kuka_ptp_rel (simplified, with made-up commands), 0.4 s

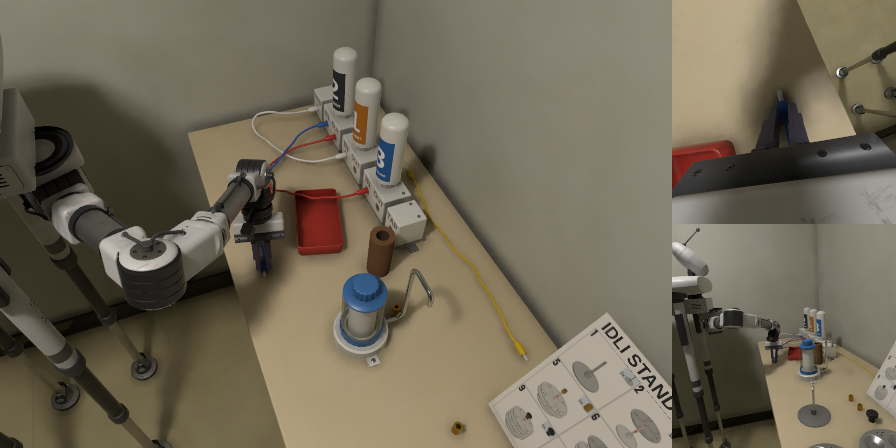R joints 70 103 -103 128 85 -94 161, 591 -139 15, -10 -38 -92, -97 24 0, 13. Torso joints 627. Base. Camera 487 -820 968, 25 59 -77, 93 -37 2

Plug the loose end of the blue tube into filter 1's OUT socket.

PTP_REL {A1 -2.35, A2 2.04, A3 4.82, A4 -0.34, A5 2.84, A6 -1.87, A7 -5.04}
GRIP(0.0)
